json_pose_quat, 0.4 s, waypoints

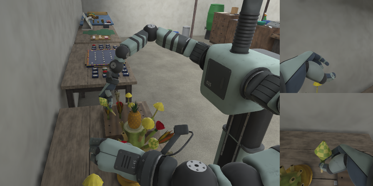R 546 -196 997, -13 68 -72, 76 -39 -52, 2, tips 13 28 104, 13 48 105, 6 38 53, -9 35 47. L 610 293 1213, 27 -82 -50, -87 2 -50, 16, tips 13 -19 104, 13 -59 105, 6 -36 62, -9 -33 55. Base. Camera 626 618 1513, -25 -85 -47, -96 26 3
{"right": {"position": [0.546, -0.196, 0.997], "rotation": [0.362, -0.828, -0.416, -0.101], "gripper": 0.002, "thumb": [0.013, 0.028, 0.104], "index": [0.013, 0.048, 0.105], "middle": [0.006, 0.038, 0.053], "ring": [-0.009, 0.035, 0.047]}, "left": {"position": [0.610, 0.293, 1.213], "rotation": [0.157, 0.516, -0.696, 0.474], "gripper": 0.016, "thumb": [0.013, -0.019, 0.104], "index": [0.013, -0.059, 0.105], "middle": [0.006, -0.036, 0.062], "ring": [-0.009, -0.033, 0.055]}, "base": [0.000, 0.000, 0.000]}

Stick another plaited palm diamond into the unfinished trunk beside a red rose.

{"right": {"position": [0.585, -0.036, 0.997], "rotation": [0.466, -0.694, -0.547, -0.055], "gripper": 0.000, "thumb": [0.014, 0.036, 0.102], "index": [0.015, 0.039, 0.102], "middle": [0.006, 0.038, 0.052], "ring": [-0.009, 0.036, 0.047]}, "left": {"rotation": [0.157, 0.516, -0.697, 0.473], "index": [0.013, -0.060, 0.105], "middle": [0.005, -0.037, 0.062]}}
